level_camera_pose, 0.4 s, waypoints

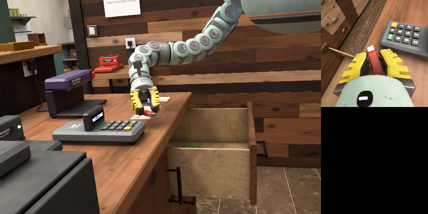R -59 241 884, 15 58 -80, -98 -2 -20, 21. Camera 513, -2 26 96, 100 8 0
R485560471515558420402498480021

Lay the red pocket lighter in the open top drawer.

R512565467479557421403499525006
